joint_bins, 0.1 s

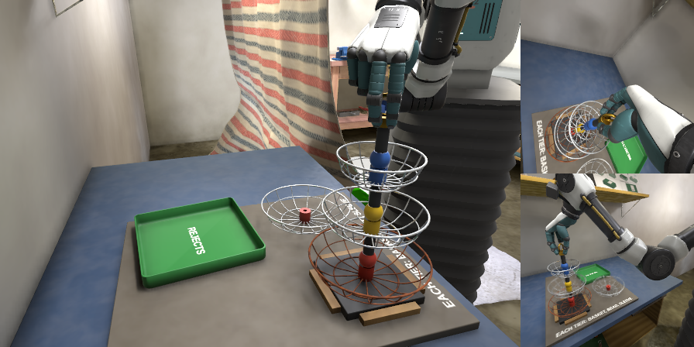R joints 52 -10 87 -18 -102 9, 622 -192 1164, 0 0 -100, 97 -23 0, 16, tips 17 29 124, 24 59 125, 6 62 125, -10 43 56, -22 41 51. Torso joints 433. Base. Camera 1127 -207 1290, -87 -29 -40, -31 95 -2

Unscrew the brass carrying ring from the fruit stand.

130 138 129 159 124 105 3 128 130 127 128 128 128 128 127 128 128 128 128 128 128 128 128 128 128 128
